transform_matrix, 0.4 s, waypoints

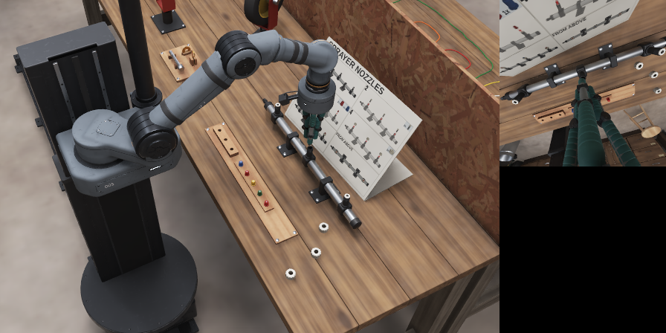R 214 556 152, 0 -1 -100, 92 40 0, 13. Base. Camera 1163 -137 1426, -56 29 -77, 46 89 0
matrix: -0.395 0.919 -0.001 0.214 0.919 0.395 -0.008 0.556 -0.007 -0.004 -1.000 0.152; gripper: 0.013
base: 0.000 0.000 0.000

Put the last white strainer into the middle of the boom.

matrix: -0.395 0.919 -0.001 0.215 0.919 0.395 -0.009 0.557 -0.008 -0.005 -1.000 0.148; gripper: 0.010
